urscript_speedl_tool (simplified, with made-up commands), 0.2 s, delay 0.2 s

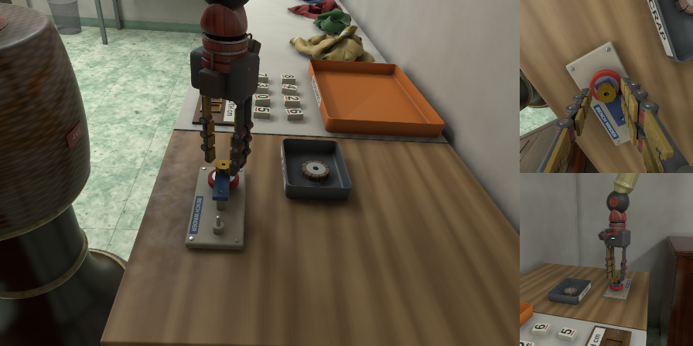R -39 363 517, -1 100 0, 91 0 -42, 42. Camera 1204, 4 61 79, 100 -6 0

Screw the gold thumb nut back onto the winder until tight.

speedl(in_tool([-0.003, 0.002, -0.137, 0.00, 0.00, 0.00]), a=5)
rq_move(140)
